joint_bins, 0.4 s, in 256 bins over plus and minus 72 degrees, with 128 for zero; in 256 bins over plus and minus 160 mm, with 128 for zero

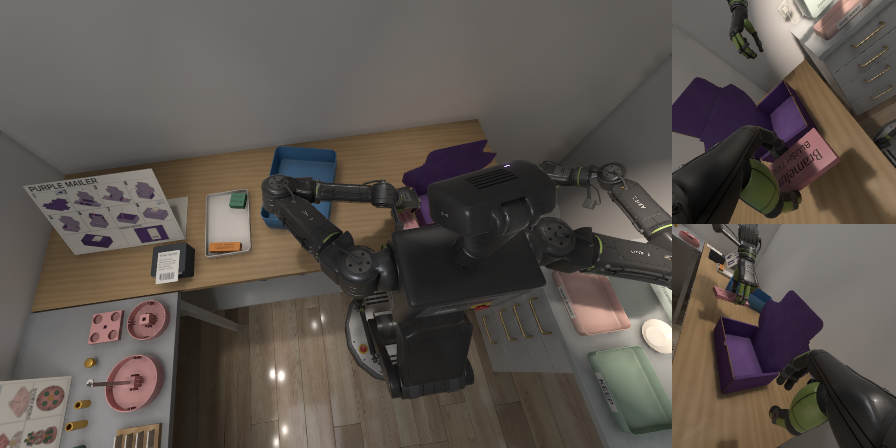R joints 94 114 -106 113 -46 52 106, 301 -411 189, 18 21 -96, 61 75 27, 30, tips 15 25 125, 23 69 125, 6 69 125, -10 40 66, -21 39 59. L joints 81 36 -103 132 49 -50 25, 311 1 128, 14 3 -99, -17 98 1, 50, tips 14 -14 124, 23 -79 125, 6 -79 125, -11 -42 56, -22 -42 51. Torso joints 464. Base. Camera -154 277 1130, 41 -3 -91, -15 -99 -3

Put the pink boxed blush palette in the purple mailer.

128 128 128 128 128 128 128 78 128 128 128 128 128 128 128 128 128 128 128 128 128 128 128 128 92 132 99 134 127 129 94 128 128 128 128 128 128 128 128 128 128 128 128 128 128 128 129 128 128 128
